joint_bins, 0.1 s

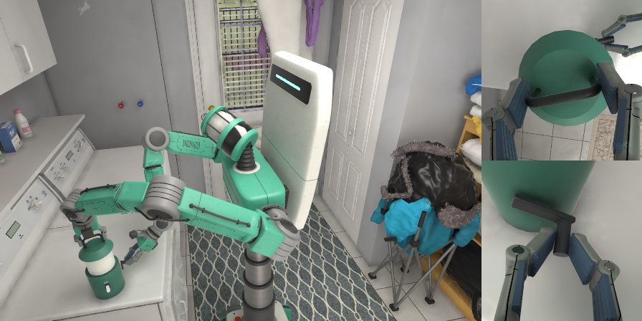R joints 117 -1 33 115 26 54 -37, 542 -57 62, 77 17 -62, 22 -98 0, 15. L joints 126 -3 37 63 -14 -56 -48, 624 -3 249, 9 -34 -94, -97 -22 -1, 65. Torso joints 410. Base. Camera 288 936 998, -21 -85 -48, -97 25 -4

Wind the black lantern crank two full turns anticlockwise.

135 128 130 130 134 125 126 27 128 128 128 128 128 128 128 122 128 128 128 128
